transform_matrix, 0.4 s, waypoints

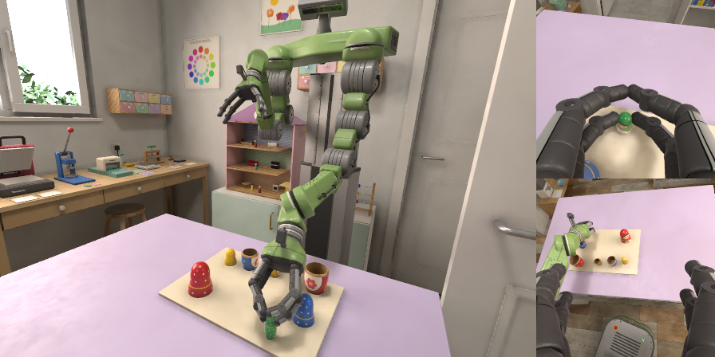R 441 -23 428, 56 34 -75, 36 -92 -14, 126, tips 18 -74 147, 18 74 147, -18 74 147, -18 -74 147. L 705 365 67, 73 34 -60, 42 -91 -1, 0, tips 18 8 144, 18 -4 142, -18 -14 146, -18 14 146. Base. Camera 1012 628 426, -71 -66 -24, -68 73 4
right matrix: 0.744 0.361 0.563 0.441 0.192 -0.922 0.337 -0.023 0.640 -0.143 -0.755 0.428; gripper: 0.126; thumb: 0.018 -0.074 0.147; index: 0.018 0.074 0.147; middle: -0.018 0.074 0.147; ring: -0.018 -0.074 0.147
left matrix: 0.548 0.415 0.726 0.705 0.244 -0.910 0.336 0.365 0.800 -0.007 -0.600 0.067; gripper: 0.000; thumb: 0.018 0.008 0.144; index: 0.018 -0.004 0.142; middle: -0.018 -0.014 0.146; ring: -0.018 0.014 0.146
base: 0.000 0.000 0.000

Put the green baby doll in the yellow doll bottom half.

right matrix: 0.746 0.360 0.560 0.441 0.196 -0.923 0.332 -0.024 0.636 -0.138 -0.759 0.428
left matrix: 0.552 0.408 0.728 0.679 0.244 -0.913 0.326 0.343 0.797 -0.003 -0.603 0.111; gripper: 0.012; thumb: 0.018 0.014 0.147; index: 0.018 -0.014 0.147; middle: -0.018 -0.014 0.147; ring: -0.018 0.014 0.147
